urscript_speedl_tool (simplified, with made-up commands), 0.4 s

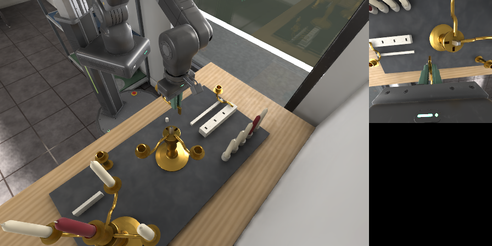R -8 504 420, -1 100 1, -73 0 -69, 8. Camera 742, 3 83 56, 100 -4 0

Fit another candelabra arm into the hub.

speedl(in_tool([0.039, 0.155, -0.016, 0.01, -0.02, 0.00]), a=5)
rq_move(255)
